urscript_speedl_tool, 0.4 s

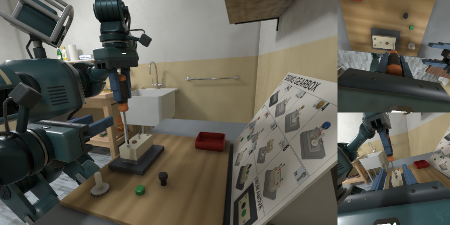R -163 109 358, 36 0 93, 93 1 -36, 46. L -131 72 467, 1 100 -1, -47 0 -88, 29. Base. Camera 1159, -2 26 96, 100 6 0

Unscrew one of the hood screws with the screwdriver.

speedl(in_tool([0.000, 0.000, 0.000, 0.00, 0.00, 0.00]), a=5) # right
rq_move(148) # right
speedl(in_tool([-0.001, 0.000, 0.024, -0.01, 0.00, 0.38]), a=5) # left
rq_move(253) # left
set_base([0.000, 0.000, 0.000])
